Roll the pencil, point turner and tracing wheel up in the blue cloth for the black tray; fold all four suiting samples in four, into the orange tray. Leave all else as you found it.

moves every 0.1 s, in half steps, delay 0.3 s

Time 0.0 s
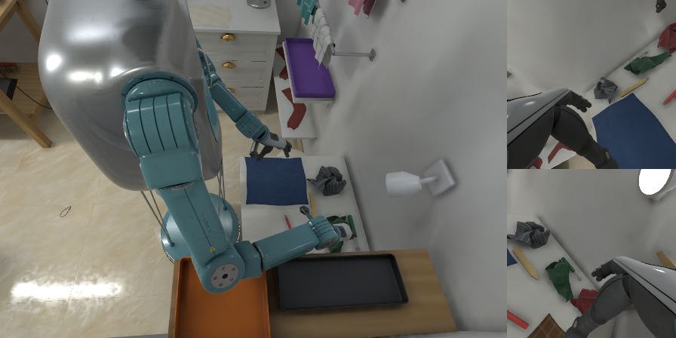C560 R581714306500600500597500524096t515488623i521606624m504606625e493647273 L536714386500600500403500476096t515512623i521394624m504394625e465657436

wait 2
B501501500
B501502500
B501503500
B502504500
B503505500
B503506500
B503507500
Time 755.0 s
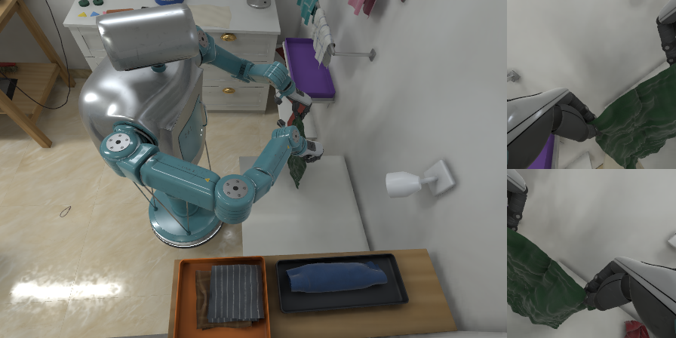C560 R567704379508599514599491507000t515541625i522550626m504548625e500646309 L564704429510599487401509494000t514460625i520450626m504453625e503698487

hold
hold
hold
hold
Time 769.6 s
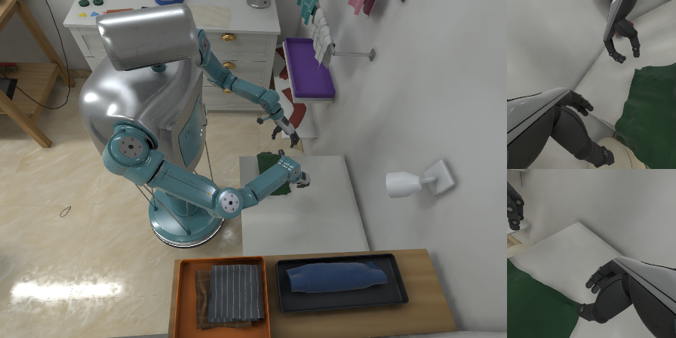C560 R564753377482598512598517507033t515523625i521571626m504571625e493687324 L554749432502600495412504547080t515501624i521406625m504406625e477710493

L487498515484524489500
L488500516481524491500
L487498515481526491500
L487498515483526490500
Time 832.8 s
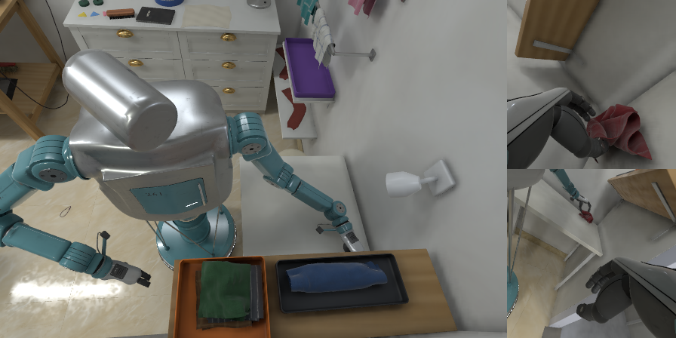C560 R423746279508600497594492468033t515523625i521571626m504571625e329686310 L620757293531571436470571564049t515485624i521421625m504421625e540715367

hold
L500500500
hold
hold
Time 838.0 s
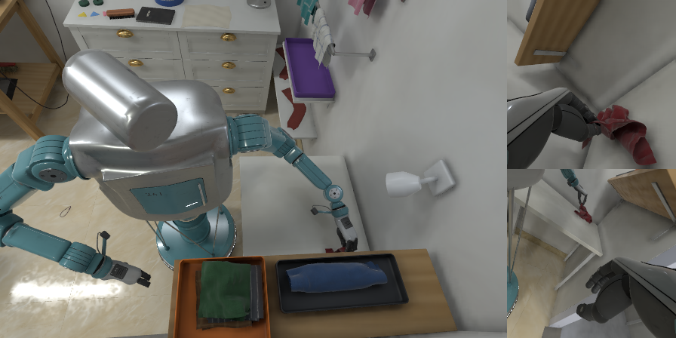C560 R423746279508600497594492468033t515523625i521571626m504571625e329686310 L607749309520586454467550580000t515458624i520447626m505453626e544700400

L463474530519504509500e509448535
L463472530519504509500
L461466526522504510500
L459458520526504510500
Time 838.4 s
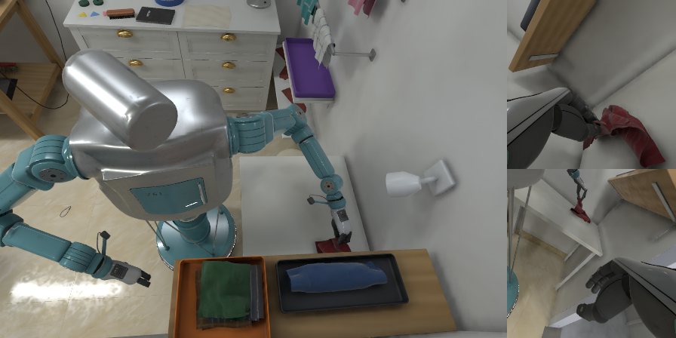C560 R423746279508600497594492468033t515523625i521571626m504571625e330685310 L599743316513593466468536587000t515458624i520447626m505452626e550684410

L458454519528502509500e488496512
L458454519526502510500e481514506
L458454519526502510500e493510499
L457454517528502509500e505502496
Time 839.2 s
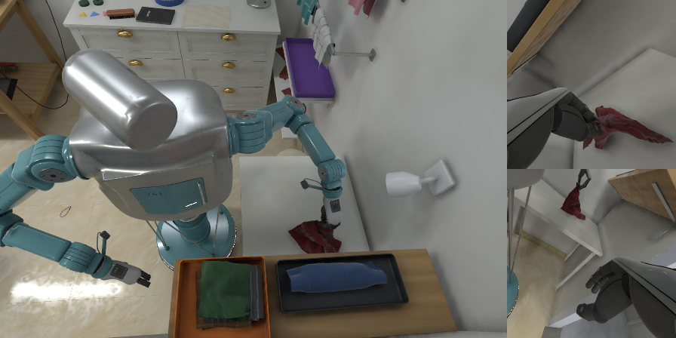C560 R423746279508600497594492468033t515523625i521571626m504571625e330685310 L580725326500600503469497595000t515458624i520447626m505452626e547681414

L476442476512486508500
L476442476512486508500
L476442476511486506500
L476442476511486506500
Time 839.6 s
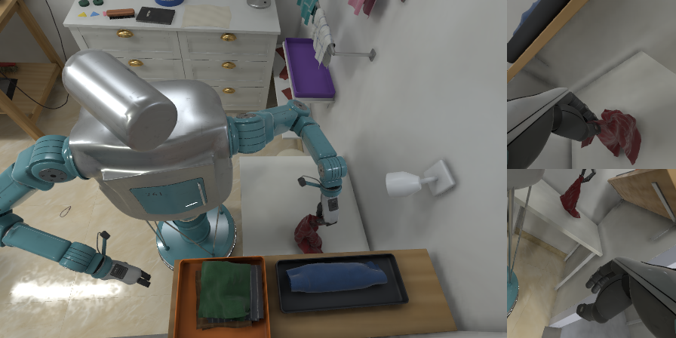C560 R423746279508600497594492468033t515523625i521571626m504571625e330685310 L574714324494599514464484592000t515457624i520447626m505452626e555681408

L477442473511486506500e561448449
L477442473511486506500e558440444
L476442476512486508500
L476442476512486508500
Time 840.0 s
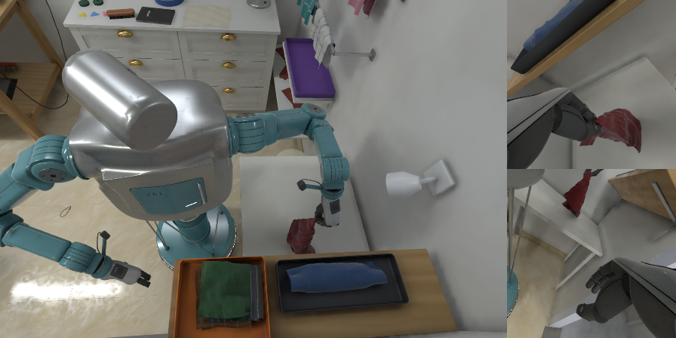C560 R423746279508600497594492468033t515523625i521571626m504571625e330685310 L569702319488597522455475586000t515457624i520447626m505452626e567673398

L476442476511486506500
L479446477511486504500
L486464484506492504500
hold
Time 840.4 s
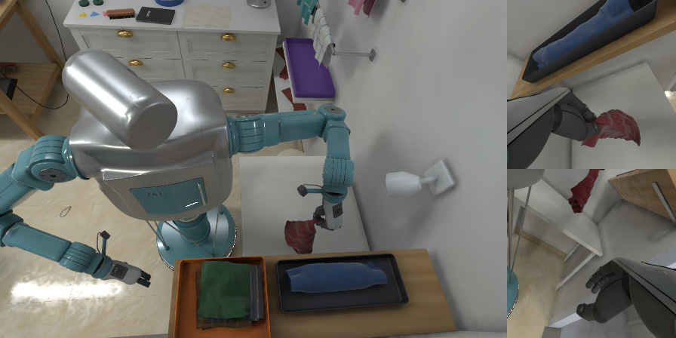C560 R423746279508600497594492468033t515523625i521571626m504571625e330685310 L563689314481594528448466578000t515456624i520447626m505452626e577661386

hold
hold
hold
hold
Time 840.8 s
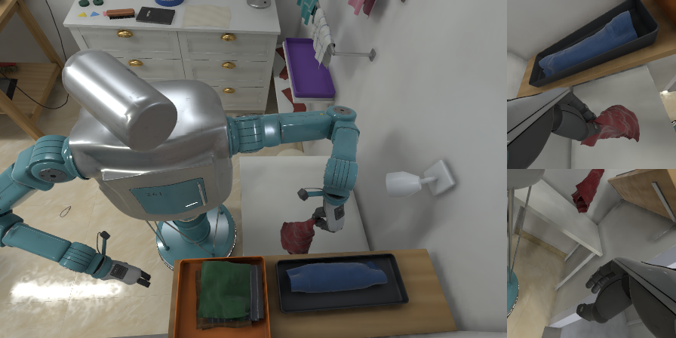C560 R423746279508600497594492468033t515523625i521571626m504571625e330685310 L561684313478593530446463575000t515456624i520447626m505452626e580657382

hold
hold
B499500503
B497500512
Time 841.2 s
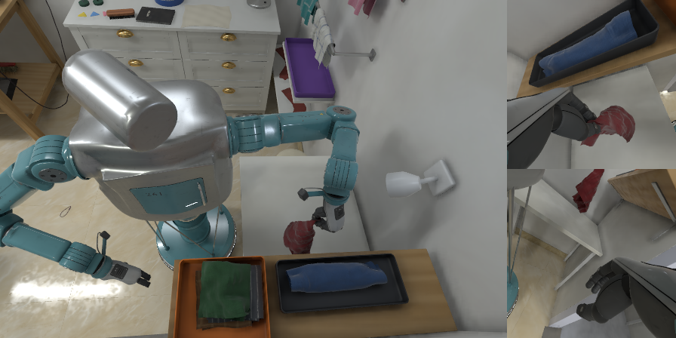C560 R423746279508600497594492468033t515523625i521571626m504571625e329685310 L561685313478593530446463576000t515456624i520447626m505452626e580657382

B493501525
B490501537
B487501548
B484502558
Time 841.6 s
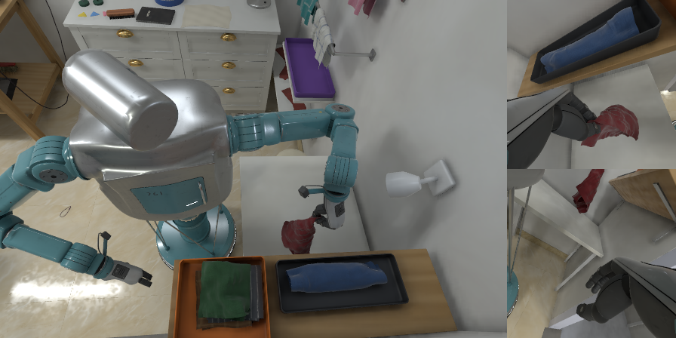C560 R427747280508600498596492473033t515523625i521571626m504571625e331685307 L564685320477593529442463573000t516456624i520446626m505452626e579657388

B482502566
B480501572
B479501575
B479502576
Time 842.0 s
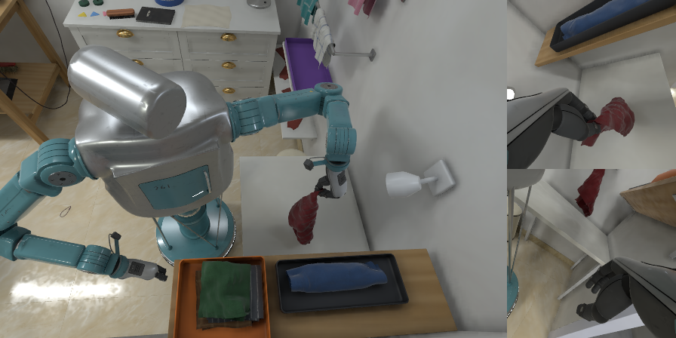C560 R439746284508600499599492488033t515523625i521571626m504571625e341685295 L568685345473593525432463563000t516456624i520446626m505452626e571657417

B480502574
B481501571
B482501565
B484501557
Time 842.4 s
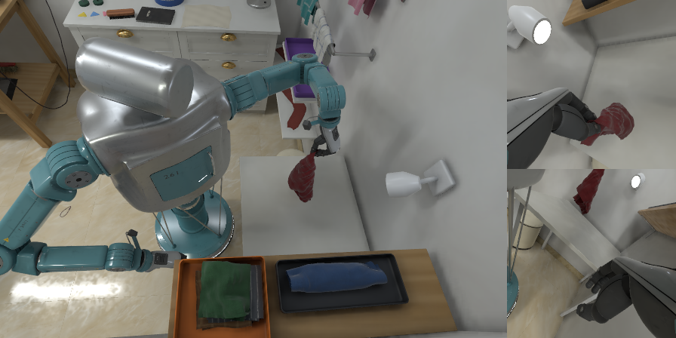C560 R457746295508600501599492513033t515523625i521571626m504571625e357686282 L566685387467593517418463544000t516456624i520446626m505452626e554657453

B487501547
B491501536
B494501524
B497500511
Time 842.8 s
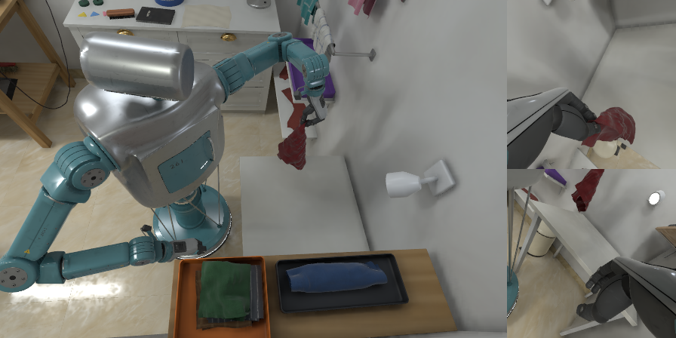C560 R466746303508600502596492528033t515523625i521571626m504571625e372686275 L560685411465593512412463531000t516456624i520446627m505452626e535657477

hold
hold
hold
hold
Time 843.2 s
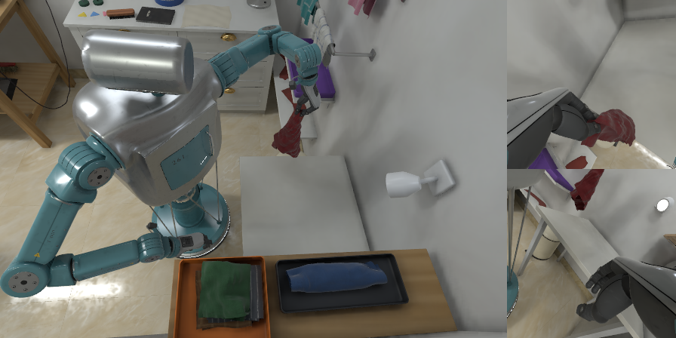C560 R468746306508600503594492532033t515523625i521571626m504571625e375685273 L557685417464593511411463527000t516456624i520446627m505453626e529657483

hold
hold
hold
hold
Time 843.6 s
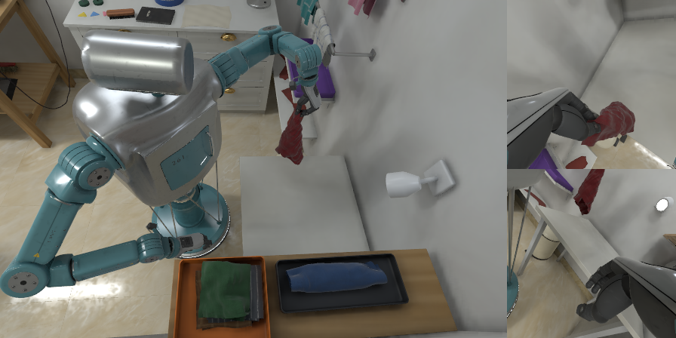C560 R468746306508600503594492532033t515523625i521571626m504571625e375685273 L557685417464593511411463527000t516455624i520446627m505453626e529657483

hold
hold
hold
hold
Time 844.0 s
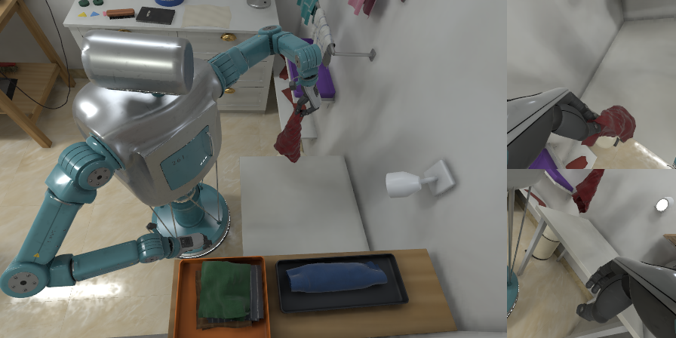C560 R468746306508600503594492532033t515523625i521571626m504571625e375685273 L557685417464593511411463527000t516456624i520446627m505453626e529657483

hold
hold
hold
hold
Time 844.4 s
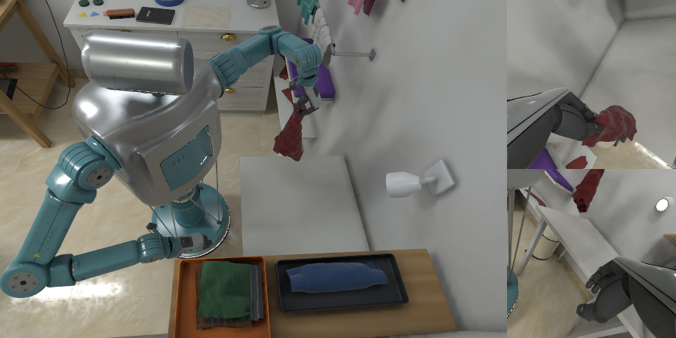C560 R468746306508600503594492532033t515523625i521571626m504571625e375685273 L557685417464593511411463527000t517456624i520446627m505453626e529657483

hold
hold
hold
hold
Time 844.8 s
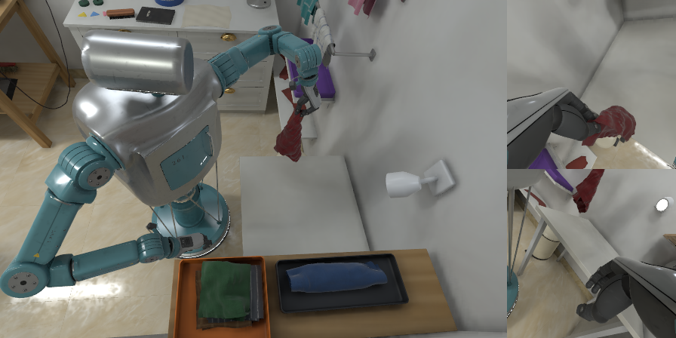C560 R468746306508600503594492532033t515523625i521571626m504571625e375685273 L557685417464593511411463527000t517456624i520446627m505453626e529657483

hold
hold
hold
hold
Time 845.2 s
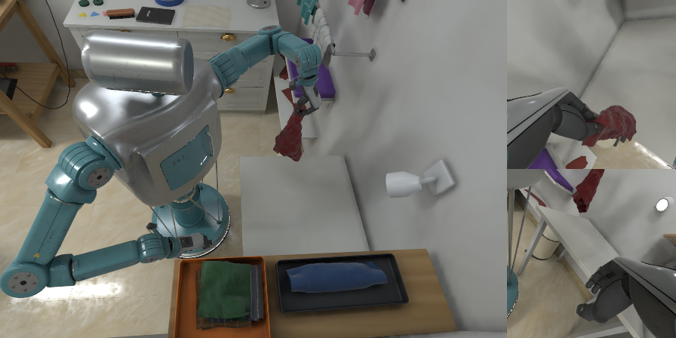C560 R468746306508600503594492532033t515523625i521571626m504571625e375685273 L557685417464593511411463527000t517456624i520446627m505453626e529657483

hold
hold
hold
hold
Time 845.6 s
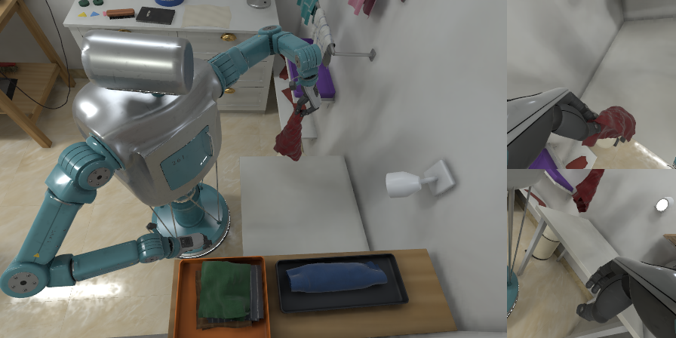C560 R468746306508600503594492532033t515523625i521571626m504571625e375685273 L557685417464593511411463527000t517456624i520446627m505453626e529657483

hold
hold
L500500500500502500500
L500502500502508499500
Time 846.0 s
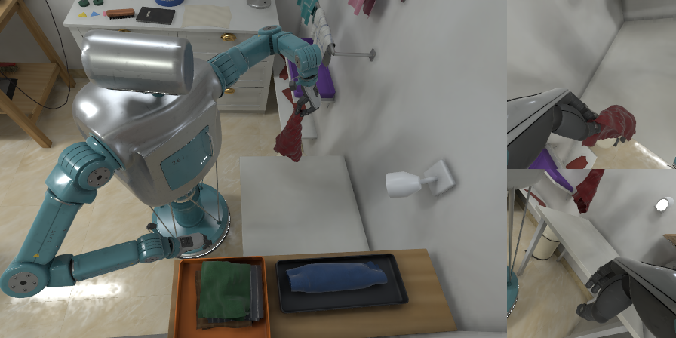C560 R468746306508600503594492532033t515523625i521571626m504571625e375685273 L557685417464593511411463527000t517456624i520446627m505453626e529657483

L497502499504516498500
L497504497507526495500e505506496
L498504495508538494500e509512492
L496506491510548493500e511514491
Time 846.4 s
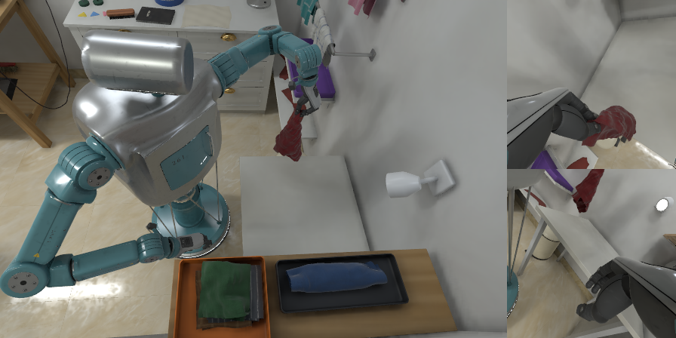C560 R468746306508600503594492532033t515523625i521571626m504571625e375685273 L557685417466593514413463532000t517456624i520446627m505453626e530657483

L496508486511556491500e514514487
L498508481510564487500e512516488
L500506476509570485500e512518488
L500506471506574484500e512520484
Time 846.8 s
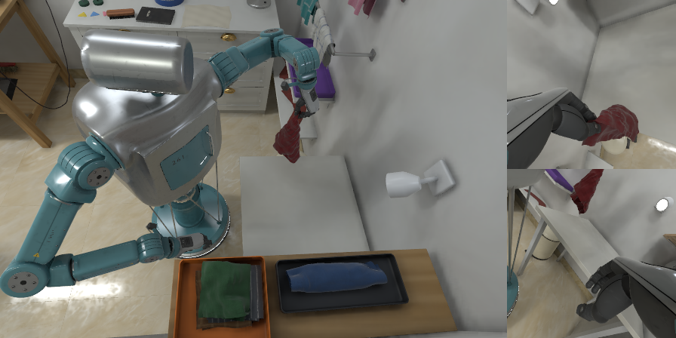C560 R468747306508600503594492532033t515523625i521571626m504571625e375685273 L557686415481593532428465560000t517456624i520446627m505452626e532659480

L503504466505576482500e513526481
L505500461503576481500e514534478
L505496456499576483500e516540471
L503494453497576484500e516546467
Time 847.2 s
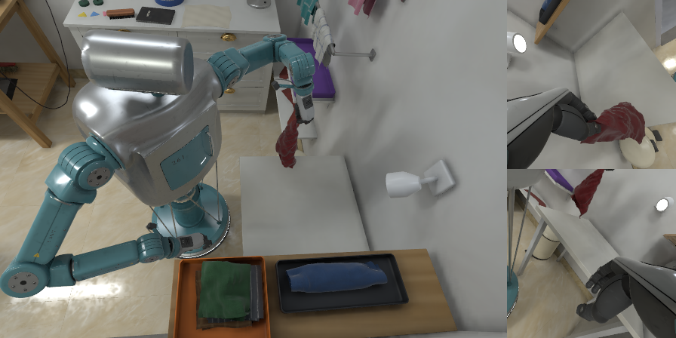C560 R468746306508600503594492532033t515523625i521571626m504571625e375686273 L558687410508592539460467586000t516456624i520446627m505452626e535663477

L503492448495574485500e516546462
L502488449494568485500e517540460
L503486453493562488500e518534461
L503486457493554490500e517526464
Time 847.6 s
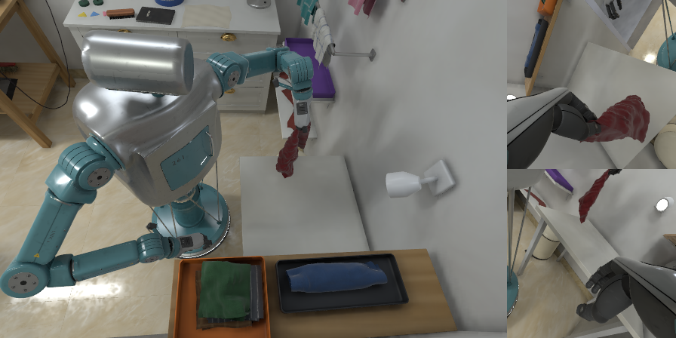C560 R468746306508600503594492532033t515523625i521571626m504571625e375685273 L560686400538589525507471595000t516456624i520446626m505453626e538672470

L501486462494544492500e515518469
L498488470495534493500e511510480
L498492481496522495500e507506486
L500496491497512499500
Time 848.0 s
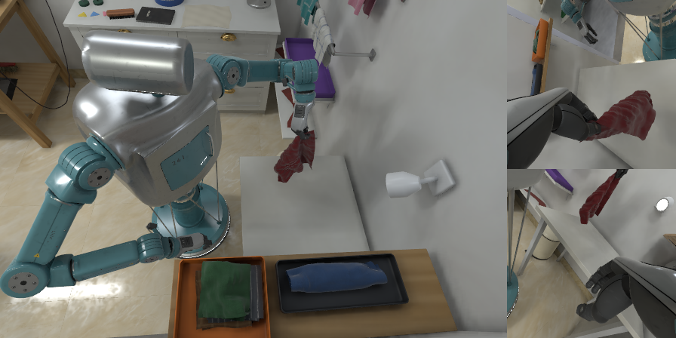C560 R468746306508600503594492532033t515523625i521571626m504571625e375685273 L561683390550586502542473587000t516456624i520447626m505453626e542677463

hold
L500500500500500500500
hold
hold
